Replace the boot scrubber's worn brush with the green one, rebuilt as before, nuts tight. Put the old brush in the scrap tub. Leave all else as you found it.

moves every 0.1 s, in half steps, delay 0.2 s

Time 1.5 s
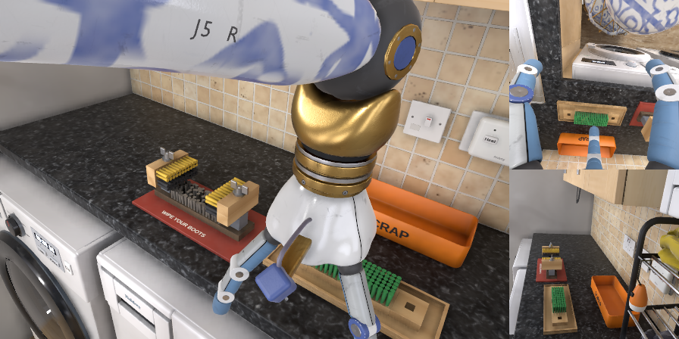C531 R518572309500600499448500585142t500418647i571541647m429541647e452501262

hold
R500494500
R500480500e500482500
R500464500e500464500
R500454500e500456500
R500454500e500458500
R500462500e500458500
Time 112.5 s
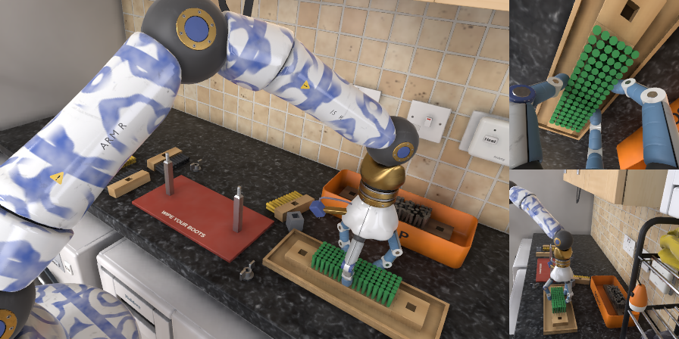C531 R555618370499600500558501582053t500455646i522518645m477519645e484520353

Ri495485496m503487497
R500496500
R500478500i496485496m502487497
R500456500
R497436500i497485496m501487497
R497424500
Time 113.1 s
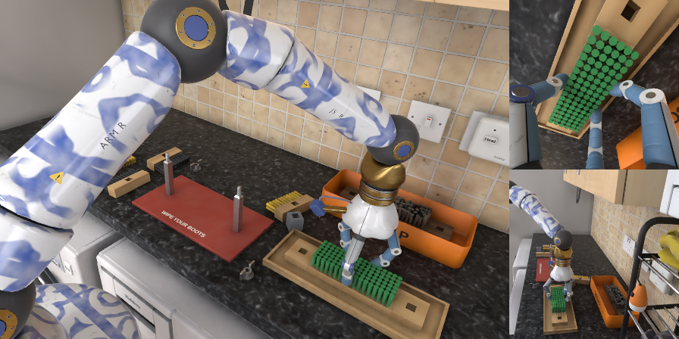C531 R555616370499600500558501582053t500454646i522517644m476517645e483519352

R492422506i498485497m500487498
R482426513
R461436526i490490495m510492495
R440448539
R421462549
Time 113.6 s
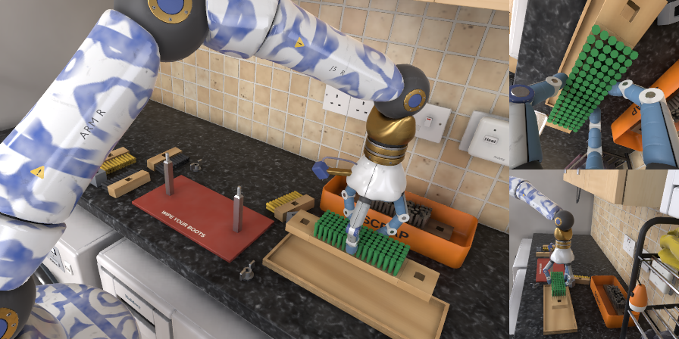C531 R552596372500600500558500582053t500453646i521516644m475516645e475511348

R414472556m506491497e438474504
R412478556500502503500
R409480559i494488496m504490498
R409482559
R409482559
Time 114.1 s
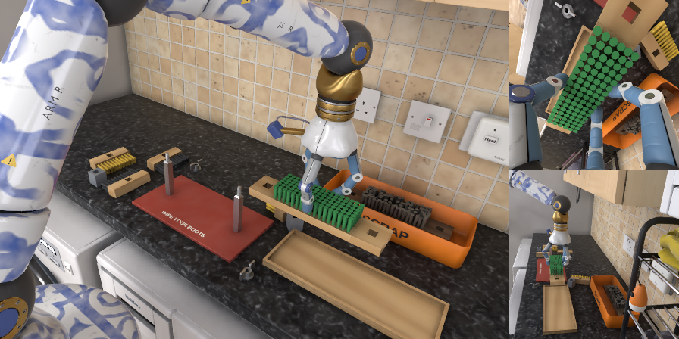C531 R530588385500600499559501581050t500454646i519517644m479517643e460503348

R410482558i495487496m504489497
R410482558
R410482558
R410482558e460498506
R410486558499500501500i495486496
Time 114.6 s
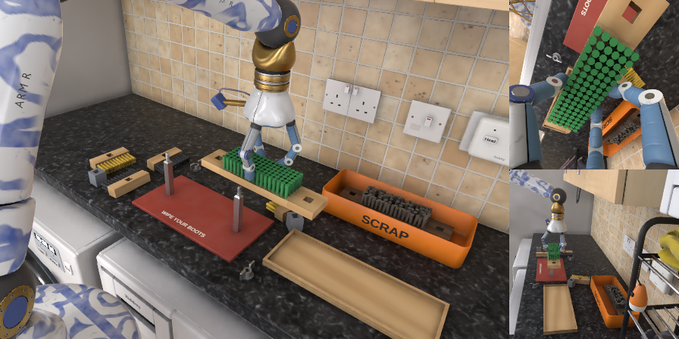C531 R503583403500600499559501581050t500454646i519517644m479517644e448500346

R412494556
R424510549
R438524540
R461532526i496486496m503489497
R482534510
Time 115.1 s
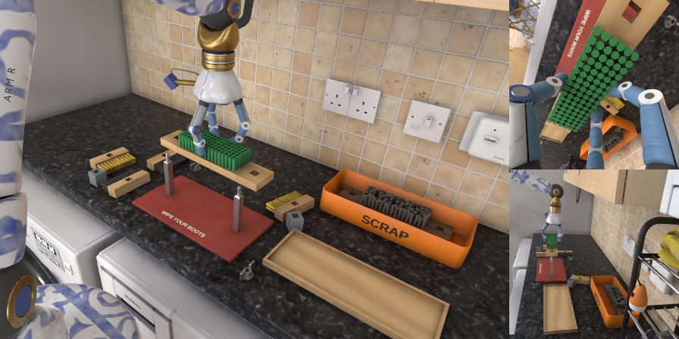C531 R482584416500600498559502581050t500454646i519517644m479517644e440501350

R496520501
R499506499
hold
R500498500i496485496m502488498
hold
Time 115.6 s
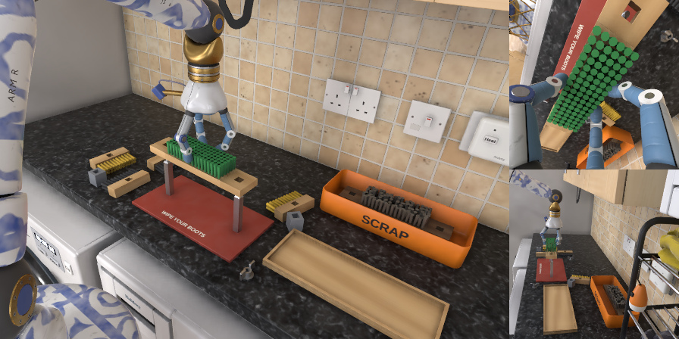C531 R479589418499600498559502581050t500454646i519517644m479517644e439502352

R500504503497500500500
R500512503494498500500
R500524503
R500530500
R501534499i497485496m501489497
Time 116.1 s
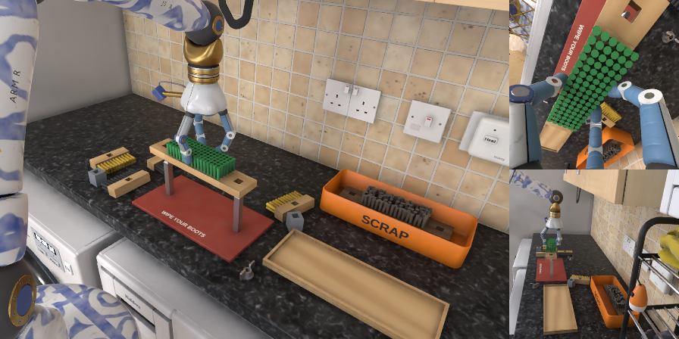C531 R479591418499600496558504581050t500453646i519516644m479516644e439504354

R500534500
R500528500
R501530499i499486497m499490499
hold
R499514499
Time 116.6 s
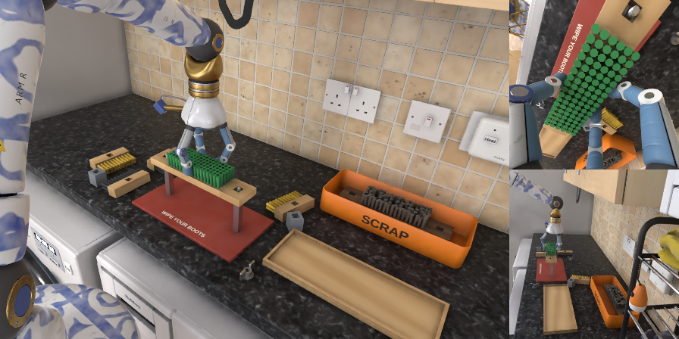C531 R479598419499600496558504581049t500452646i518515643m480515643e440506356

Ri494491497m506493498
hold
R501506499
R503490500500498503500
R503478503500498506500i493488496m504490498
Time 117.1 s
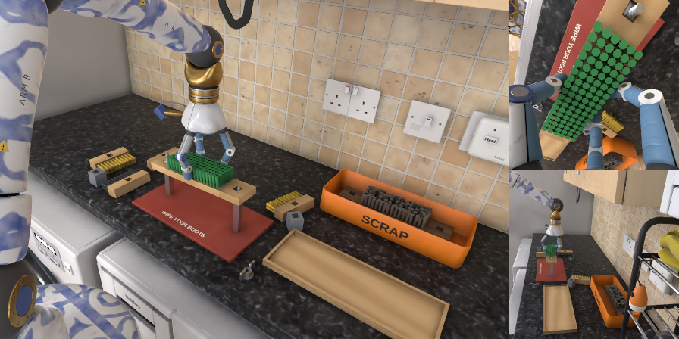C531 R479600419499600496558504581048t500454646i518517643m481517643e439506357

R503480503
hold
R500498500
hold
hold
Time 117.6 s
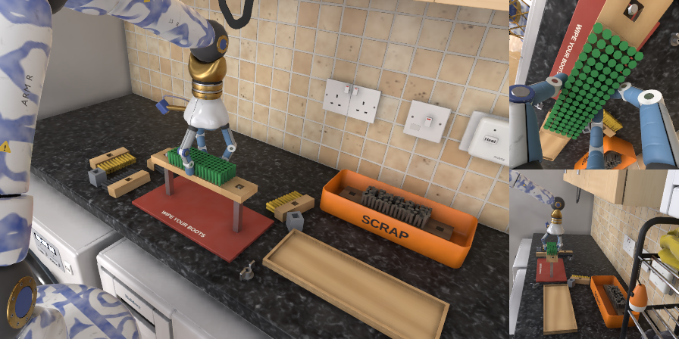C531 R479597419497600496557505582048t500454646i518517643m481517644e441506357

Rm504489497
hold
R500500500
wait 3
R499498499503500500500
R497500497504500501500
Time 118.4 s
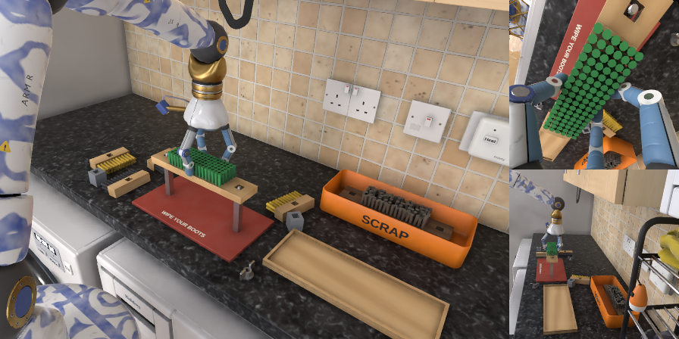C531 R479598419497600496557505582048t500454646i517517643m481517644e441506357

R499502496
R500506497501500501500
R500510500t500519497i494488496m504488496
R500510500
R500506500
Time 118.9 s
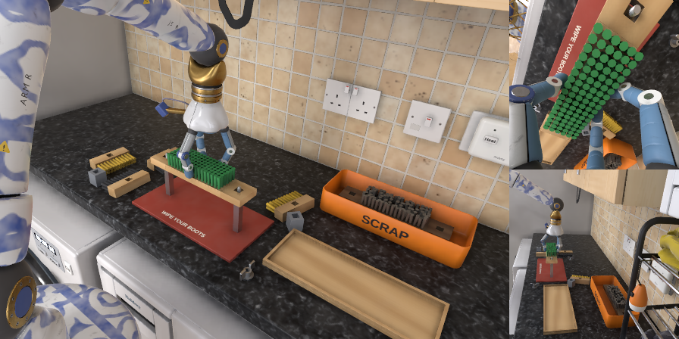C531 R479599419496600498557504582048t500453646i517517643m481516644e441505356

R499504499
hold
hold
hold
hold
R501504499499500501500i495487496
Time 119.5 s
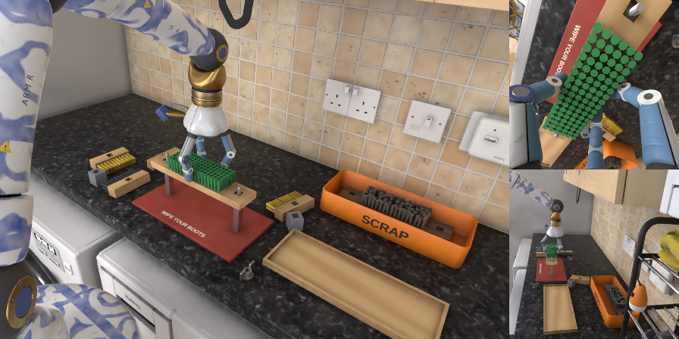C531 R479601419496600498557504582048t500453647i517517643m481516643e441506356

R503512500499500504500
R503522500
R501528499
R500534500
R500540500e496514518
R500544500
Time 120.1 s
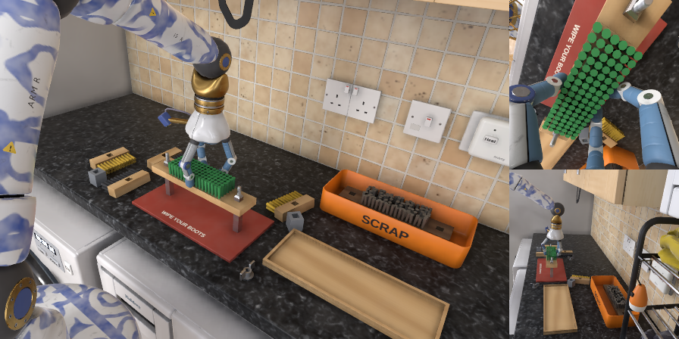C531 R479606419494600498557505582048t500453647i517516643m481516643e442508359

R499544499
R501540499
R501534499t500520496i496488496m503489497
R499526499
R500518500
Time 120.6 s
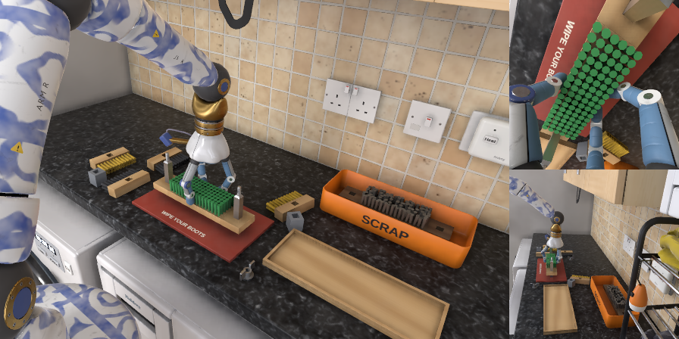C531 R479619419494600498557505582048t500453647i517516643m481516643e443512364

R501508499
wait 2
R500502500t500515497i497491497m502491498
R500504500t500505499i499497499m501497499
Rt500499500i501500500m499500500
R499500499t500499500i501501500m499501500
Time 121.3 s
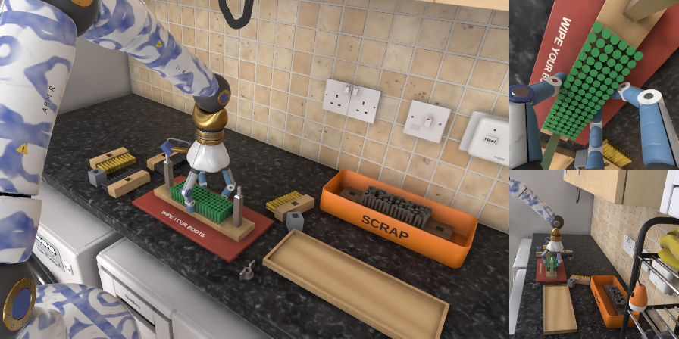C531 R479621419494600498557505582049t500451647i518517643m481516643e443513365

R499484499t500499500i502501500m498501500
R499464499t500498500i503501500m497501500
R496448501500504500500t500495500i508502501m491503501
R490440504500508500500t500492500i521508503m478508503
R468448510499520499500t500495500i522507503m479507503
R445462516499534499500t500499500m487505502
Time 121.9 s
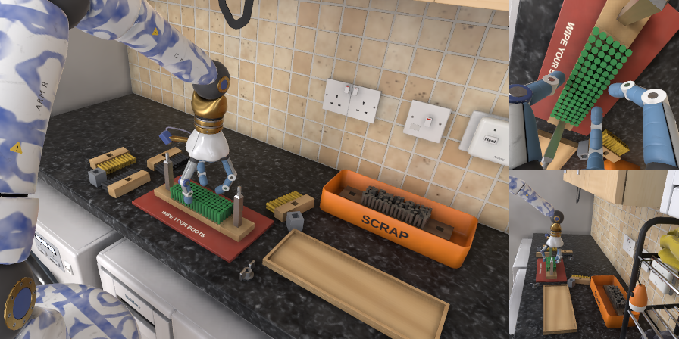C531 R478610420494600498561505579075t500444647i532523646m465522645e442509361

R427480524497546497500t500503500m495501501
R416494529497554497500t500504500i502500500
R407506532499560496500t500505500e436514508
R404512532500562497500t500504500e435518509
R404514532500562497500e438520509
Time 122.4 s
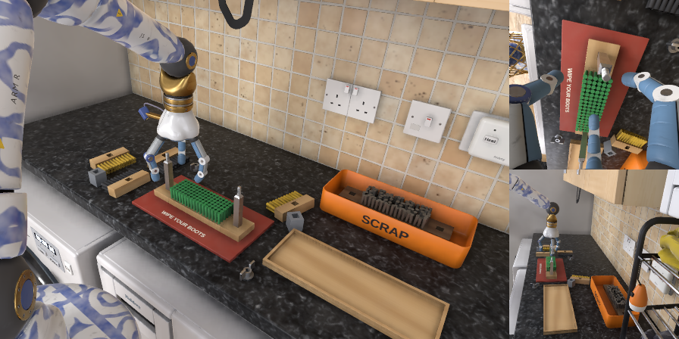C531 R459607426497600498588504548085t500447647i543525646m457525647e429509360

R406514531499564499500i501500500e441524509
R404516532500562500500e441528509
R404516532501562499500
R406514531500562497500
R407514530501560499500
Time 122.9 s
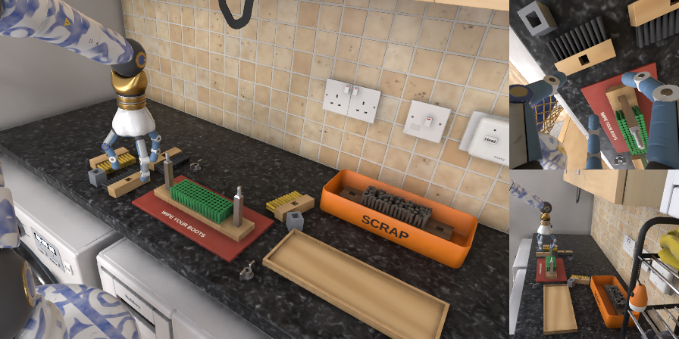C531 R432611434498600498600502491084t500450647i543525646m457525647e412516363

R413516529501558499500
R421516526501554499500
R441516521501540499500
R461512515503526500500
R480506506501512501500
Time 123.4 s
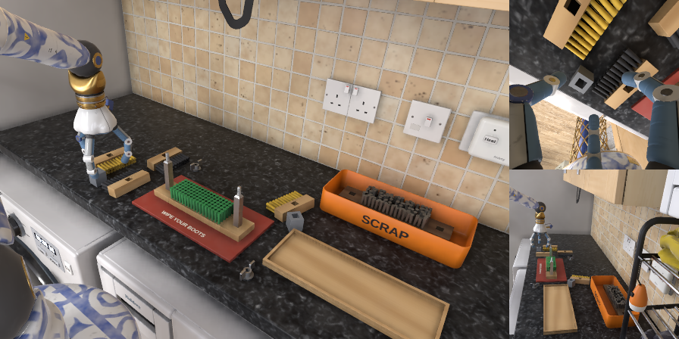C531 R410615441501600499584499445084t500450647i543525646m457525647e400526365

R496502501
hold
hold
hold
hold
hold
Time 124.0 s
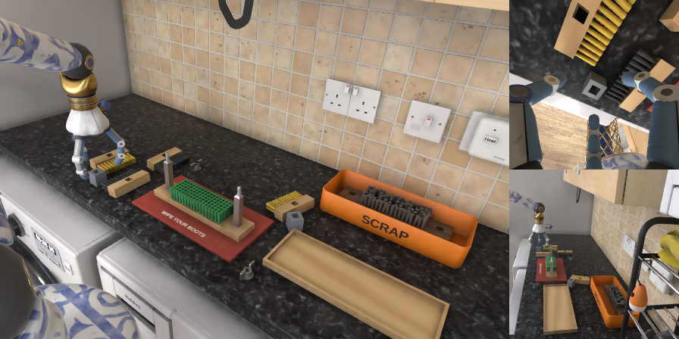C531 R408616442500600499581500441084t500450647i543525646m457525647e399528366

R501498499
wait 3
R497516497t500506500i495497500m505497500
R496532496t500511500i490494500m510495500
R497532497t500512500i490494500m510494500
R499524499t500512500i490494500m511494500
R500514500t500512500i490494500m511494500
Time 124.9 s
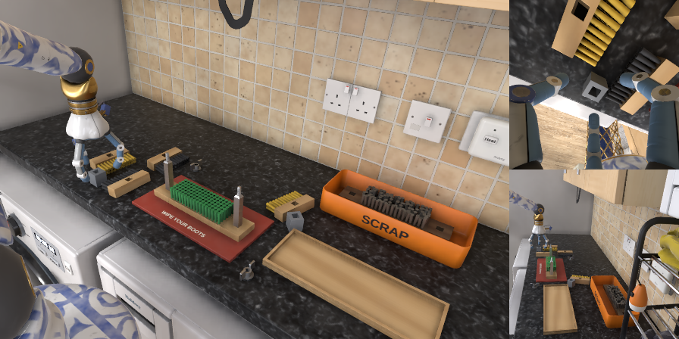C531 R407621441500600499581499441069t500458647i537522646m463521647e398529366

R500508500t500512500i490494500m511494500
R500504500t500513500i490494500m511494500
Rt500513500i490494500m511494500
Rt500513500i489494500m511493500
Rt500501499i497499499m503498498
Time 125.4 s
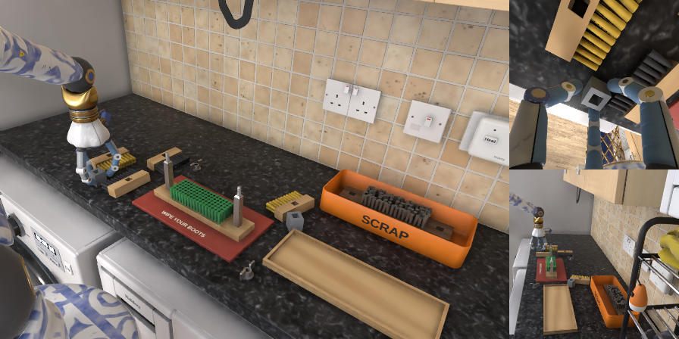C531 R407624441500600499581500441031t500479647i522512647m479512647e398530367

Rt500503496i492496495m508496494
Rt500508494i487493492m514493491
Rt500509495i486493493m515493493
Rm514494494
hold
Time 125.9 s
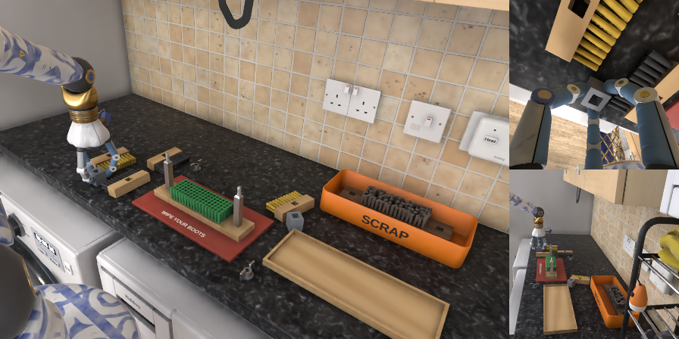C531 R407624441500600499581500441027t500481646i521511646m480510646e398530367

hold
R504482499
R508464497
R523448494
R539440491
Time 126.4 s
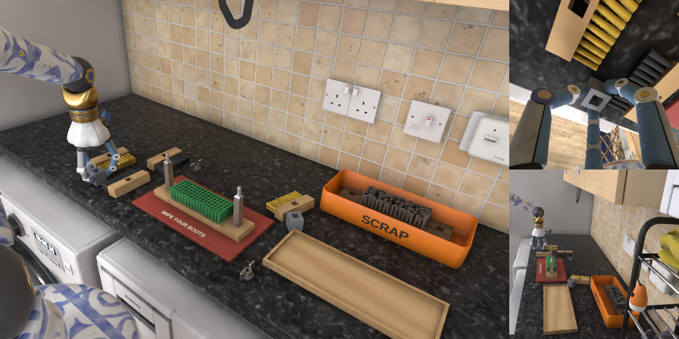C531 R408621441500600499581500441027t500481645i521511646m480510646e398528366

R555436487e521466484
R566438484
R573444482t500507497i486495494m514495494
R580448483500500497500
R583450481
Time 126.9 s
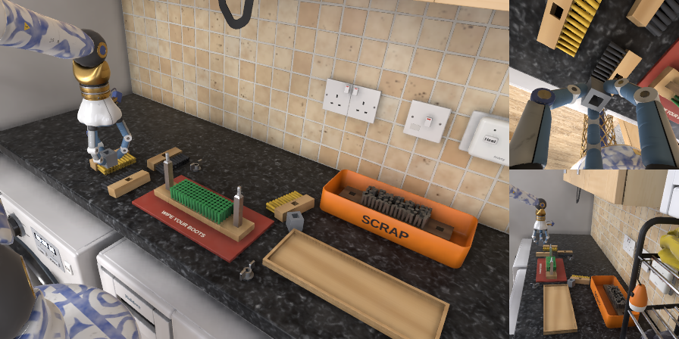C531 R421605438500600500581500441027t500481645i521511646m480510646e405518362

R582450479
R583452481500498497500
R582458482
R572472484
R561488486
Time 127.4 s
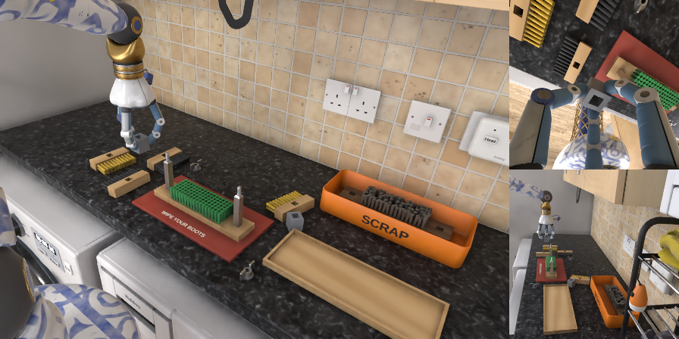C531 R444592433502600501581499441027t500482645i521511646m480511646e415511358

R539506491
R521516495500500497500
R507514498
R501504499
Ri485495493m515495494
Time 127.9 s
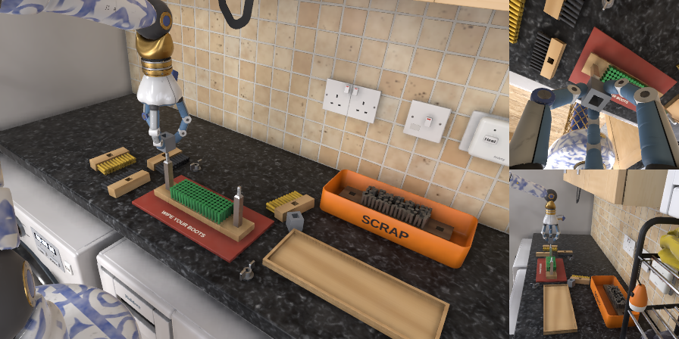C531 R455592431503600500581498441027t500482645i521511646m480511646e419511359

hold
hold
hold
R499506499e492508506
R497514497497500500500e492510509
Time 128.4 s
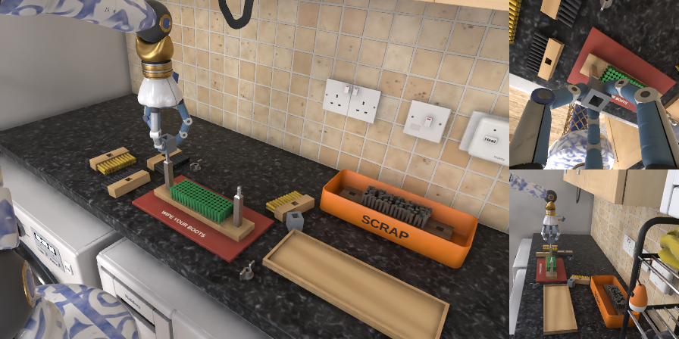C531 R455592431503600500581498441027t500482645i521511646m480511646e418511359

R499526499
R500536500
R500546500
R500554500
R500560500
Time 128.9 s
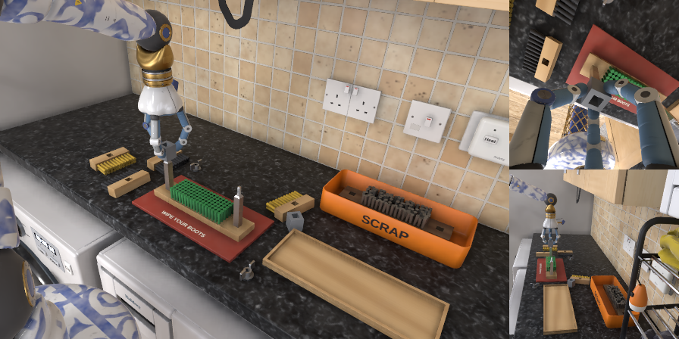C531 R455598431503600499581497442027t500482645i521511646m480511646e417513362

R500560497
R500552497
R501542499
R500534497
R499524499
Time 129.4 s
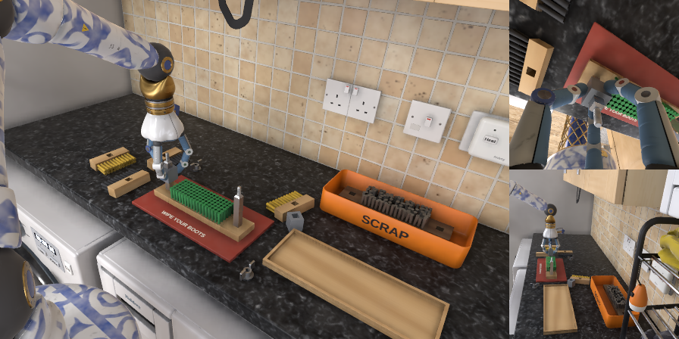C531 R455613431503600499581497441027t500482645i521511646m481511646e417518366

hold
R501504499t500506498m515496494
R501500499
hold
Rt500505498i488496495m512497495
